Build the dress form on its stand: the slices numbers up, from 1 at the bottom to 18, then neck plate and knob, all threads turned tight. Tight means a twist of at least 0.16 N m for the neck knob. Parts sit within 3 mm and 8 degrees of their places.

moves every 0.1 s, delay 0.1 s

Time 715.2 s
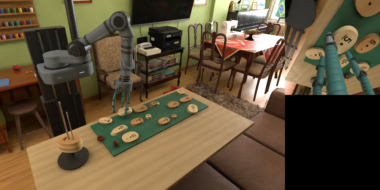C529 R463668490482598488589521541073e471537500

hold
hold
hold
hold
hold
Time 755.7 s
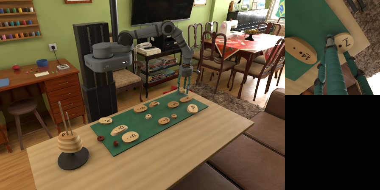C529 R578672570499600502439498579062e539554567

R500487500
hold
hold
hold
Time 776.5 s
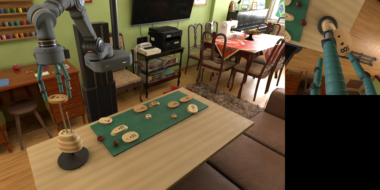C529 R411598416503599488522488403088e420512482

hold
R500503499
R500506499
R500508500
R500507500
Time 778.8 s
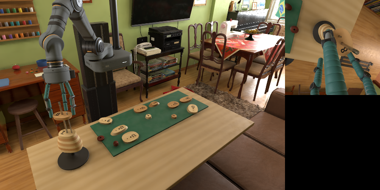C529 R411621416507595469521469407088e416512482

R500500499499500500500
R501499499506499501500
R500498499510500501500
R500498500507500501500
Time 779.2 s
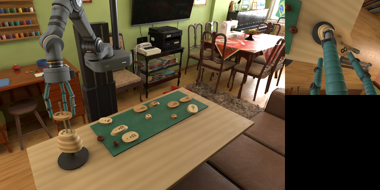C529 R411621416506597476522475406088e417513480

R500499500502500501500
hold
hold
hold
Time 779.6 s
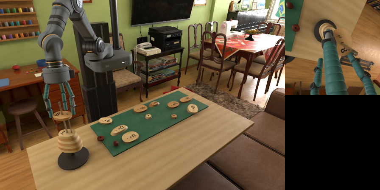C529 R411620416505597477522477405088e418513479

R500509500
R499519500
R499528499499500500500
R500534500
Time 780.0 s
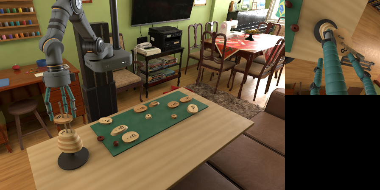C529 R411628416505597477522476405088e417516475

R500533500499500500500
R500529500499500500500
R500521500
R500513500500500500515
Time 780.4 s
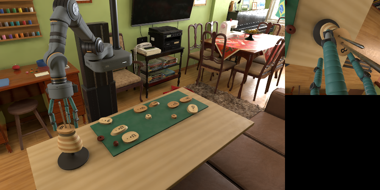C529 R411641416505597475522475406088e415522469

R500507500
hold
hold
R500500500
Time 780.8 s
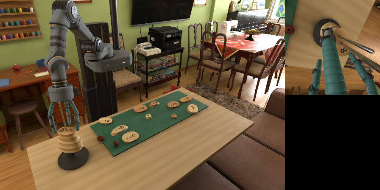C529 R411643416505597475522475406103e414523468

hold
hold
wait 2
R500489500
R500477501
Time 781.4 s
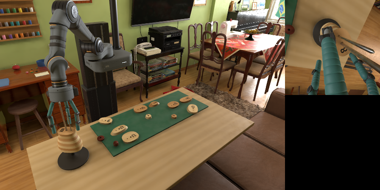C529 R411642416505597476522475406103e415522469

R500462502
R500449503
R499440503
R499437504e512480532
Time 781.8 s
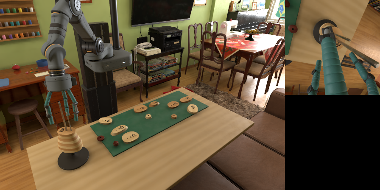C529 R411623416505597475522474406103e418512481

R502436506
R509440510501501500500
R525459521501502500500
R542479531502504500500
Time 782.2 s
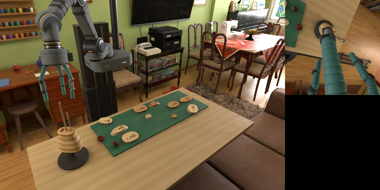C529 R413597420505597474521474406103e424505496

R553494536503505499500
R556502537503505499500
R556507535502504499500
R556510533502504499500
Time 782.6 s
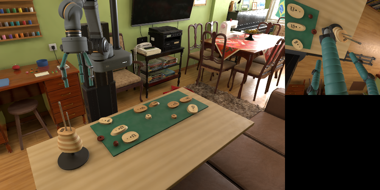C529 R435594437504597476514476404103e436502512

R558514530503505500500
R559517526503505500503
R559521523502504499500
R558524520502504499500
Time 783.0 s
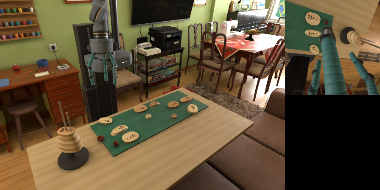C529 R460601450502598478507478403105e449502518

R558524519502504499500
R558525518501504499500
R558525518501504499500
R558524518501504499500
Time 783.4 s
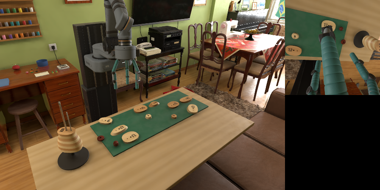C529 R485612460500598481501481402106e465503515

R558524518501504498500
R557525520501504498500
R555526523501504499500
R553526528501505499500
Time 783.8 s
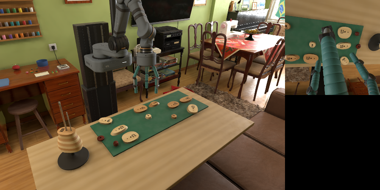C529 R510623469500598482494482402106e485509513

R548527536501505499500
R541528542501504499503
R533527548501504498500
R527527552501505498500
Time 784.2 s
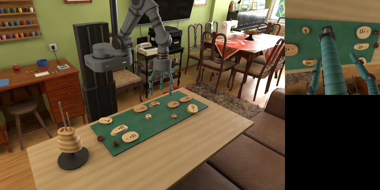C529 R529635487498599484487484402108e503515520

R520526556501505499500
R516526558501504499500
R513525559501504499500
R512525559501505500500
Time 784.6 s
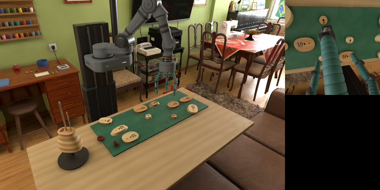C529 R536647512498599486480485403109e516521535

R512525560501505500500
R513525559501505499500
R513525559502504499500e518521545
R512525558502504500500e515522546
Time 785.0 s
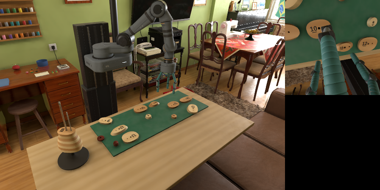C529 R540658539497599487473486405109e525530555

R511523554501504500500e515521542
R510521546501503499500
R507520529501502499500
R503517514
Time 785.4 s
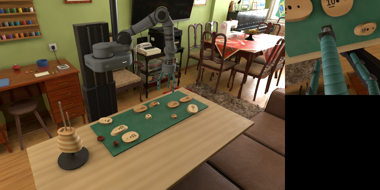C529 R544669561496599488468487406109e530539570

R501510504
hold
hold
hold
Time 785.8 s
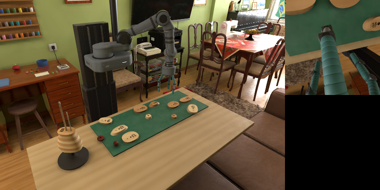C529 R544672563496599489467488406109e531542571

hold
B500499500
B500495500
B500489500
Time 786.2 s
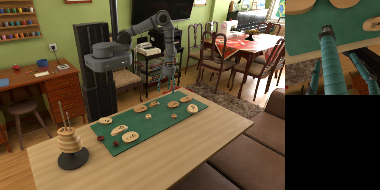C529 R544672562496599489467488406109e531542571

B500480500
B500471500
B500464500
B501457500
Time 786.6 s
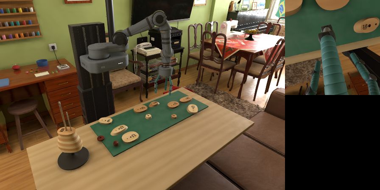C529 R534672555496599489467488406109e521542564

B501451500
B500445500
B500440500
B500436500
